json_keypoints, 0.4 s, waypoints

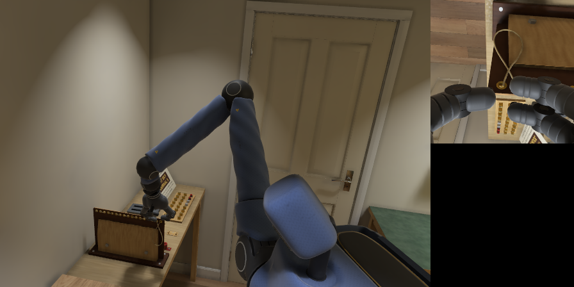R 320 -785 253, -18 -39 -91, 91 -42 0, 13, tips 0 -18 159, 15 17 160, -15 17 160. Base. Camera 442 475 1073, -26 -91 -33, -97 25 7
{"arm": {"points": [341.6, -738.2, 361.9, 305.6, -777.7, 253.3, 335.4, -791.4, 253.3], "thumb": [0.0, -18.5, 158.7], "index": [15.2, 16.8, 159.9], "middle": [-15.2, 16.8, 159.8]}, "base": [0.0, 0.0, 0.000]}

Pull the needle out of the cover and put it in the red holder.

{"arm": {"points": [313.0, -799.8, 379.8, 299.1, -792.2, 259.7, 328.9, -805.9, 259.9], "thumb": [0.0, -18.8, 158.9], "index": [15.2, 16.5, 159.7], "middle": [-15.2, 16.3, 160.0]}}
